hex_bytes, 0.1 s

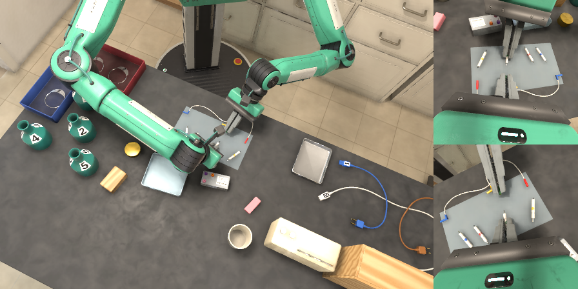R 52 944 364, 37 82 43, 76 0 -65, 6. L 102 923 425, -42 77 -49, -76 0 65, 4. Camera 962, 6 93 37, 100 -7 0

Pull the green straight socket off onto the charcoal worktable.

800800800800800800FFF7BB8097C48477FD7A6FF5
